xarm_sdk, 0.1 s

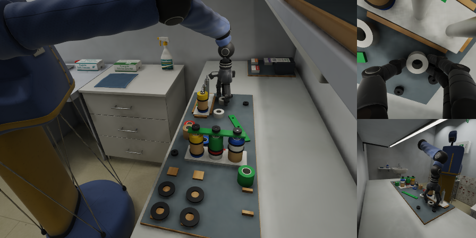R 918 52 37, 0 -1 -100, 6 100 -1, 46, tips 0 -35 177, 15 34 178, -15 33 178. Camera 561 -896 600, 9 82 -56, 98 -16 -8
arm.set_servo_cartesian([918.1, 51.9, 37.2, -179.7, -0.1, 176.8])
arm.set_gripper_position(254)
arm.move_thumb(0.0, -34.6, 176.7)
arm.move_index(15.2, 33.9, 178.3)
arm.move_middle(-15.2, 33.0, 178.0)

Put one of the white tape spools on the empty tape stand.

arm.set_servo_cartesian([918.3, 52.0, 37.2, -179.7, -0.1, 176.8])
arm.set_gripper_position(164)
arm.move_thumb(0.0, -31.2, 175.9)
arm.move_index(15.2, 31.2, 178.3)
arm.move_middle(-15.2, 30.5, 178.0)
